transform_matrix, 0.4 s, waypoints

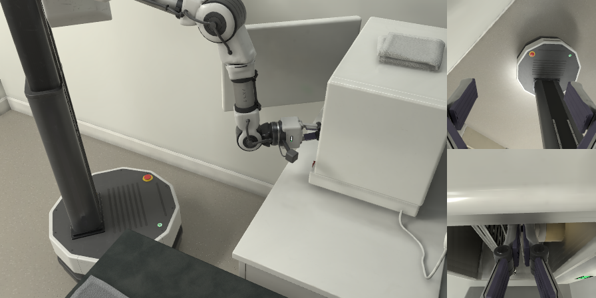R 627 -600 952, 97 -26 2, 2 0 -100, 3. L 447 247 1086, 0 0 -100, 0 -100 0, 96. Camera 92 -1403 1642, 22 75 -63, 95 -30 -2
right matrix: -0.260 0.019 0.965 0.627 -0.966 -0.001 -0.260 -0.600 -0.004 -1.000 0.019 0.952; gripper: 0.003
left matrix: 1.000 0.000 -0.002 0.447 0.000 -1.000 0.002 0.247 -0.002 -0.002 -1.000 1.086; gripper: 0.096

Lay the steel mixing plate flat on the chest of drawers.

right matrix: -0.199 0.023 0.980 0.534 -0.980 0.005 -0.199 -0.528 -0.009 -1.000 0.021 0.953; gripper: 0.000
left matrix: 1.000 0.000 0.000 0.447 0.000 -1.000 0.001 0.247 0.000 -0.001 -1.000 1.086
